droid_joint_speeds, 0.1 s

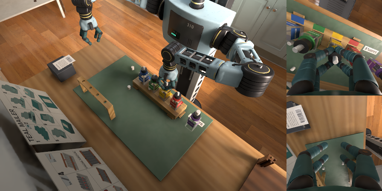R joints 110 75 -94 105 -81 103 43, 433 -363 1025, 0 0 -100, -98 21 0, 30, tips 18 -23 131, 19 23 131, -19 23 131, -19 -23 131. L joints 110 41 -104 130 -79 80 -161, 332 95 945, 0 0 -100, -37 93 0, 0, tips 20 8 129, 19 -8 129, -19 -6 128, -19 9 129. Torso joints 652. Base. Camera 803 404 1659, -40 -40 -83, -71 70 1

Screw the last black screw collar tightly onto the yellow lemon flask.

[0.00, 0.00, 0.00, 0.00, 0.00, 0.00, 0.00, 0.73, 0.000, 0.000, 0.000, 0.000, 0.000, 0.000, 0.000, 0.000, 0.000, 0.000, 0.000, 0.000, 0.00, 0.00, 0.00, 0.00, 0.00, 0.00, 0.00, 1.00, -0.004, 0.029, 0.013, 0.000, -0.034, 0.025, 0.000, -0.033, 0.016, 0.000, 0.027, 0.024, 0.000, 0.000, 0.000, 0.00]
